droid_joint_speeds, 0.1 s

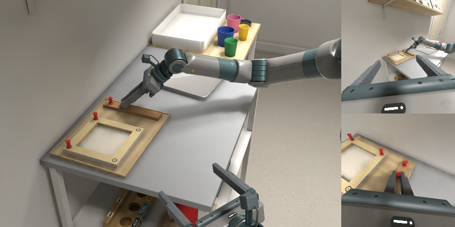R joints 39 43 -28 91 -141 63 18, 800 -412 862, 73 6 -68, 8 -100 0, 16. L joints 15 32 15 135 -94 72 -10, 527 205 1080, 56 -81 -16, -81 -58 12, 128. Torso joints 671. Base. Camera 514 849 1726, 7 -81 -58, -100 -9 0

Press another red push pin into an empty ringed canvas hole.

[0.01, 0.02, 0.01, 0.02, 0.03, 0.02, -0.01, 1.00, 0.00, 0.00, 0.00, 0.00, 0.00, 0.00, 0.00, 0.00, 0.000, 0.000, 0.000, 0.00]
